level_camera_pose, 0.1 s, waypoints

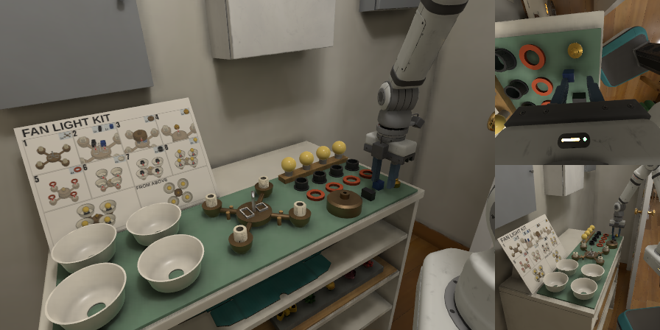R 332 384 659, -1 100 2, 50 2 -87, 35. Base. Camera 429, -3 43 90, 100 7 0
R583596415499600502550502413035 B500500500

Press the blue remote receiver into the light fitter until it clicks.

R583593414500600498549499413035
